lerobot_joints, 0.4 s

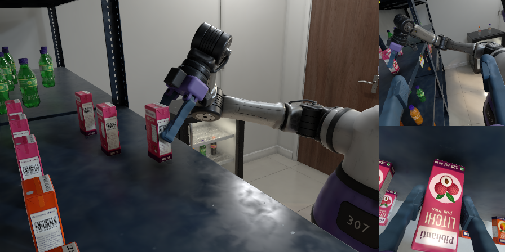R joints 101 33 -58 90 -112 101 -136, 594 -199 75, 64 5 -77, -8 100 0, 46. L joints 69 34 0 119 -59 78 6, 308 160 189, -1 -100 -7, -100 0 4, 100. Torso joints 316. Camera 842 343 286, -48 -82 -33, -86 51 -3
{"right_j1.pos": 101.0, "right_j2.pos": 33.1, "right_j3.pos": -58.2, "right_j4.pos": 89.6, "right_j5.pos": -112.4, "right_j6.pos": 101.4, "right_j7.pos": -136.2, "right_grip.pos": 46, "left_j1.pos": 68.5, "left_j2.pos": 34.3, "left_j3.pos": 0.2, "left_j4.pos": 119.3, "left_j5.pos": -58.6, "left_j6.pos": 78.1, "left_j7.pos": 5.5, "left_grip.pos": 100, "t1.pos": 316.4}

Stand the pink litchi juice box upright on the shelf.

{"right_j1.pos": 100.4, "right_j2.pos": 33.5, "right_j3.pos": -58.3, "right_j4.pos": 90.7, "right_j5.pos": -112.5, "right_j6.pos": 101.1, "right_j7.pos": -135.7, "right_grip.pos": 37, "left_j1.pos": 68.5, "left_j2.pos": 34.3, "left_j3.pos": 0.2, "left_j4.pos": 119.3, "left_j5.pos": -58.6, "left_j6.pos": 78.1, "left_j7.pos": 5.5, "left_grip.pos": 100, "t1.pos": 316.5}
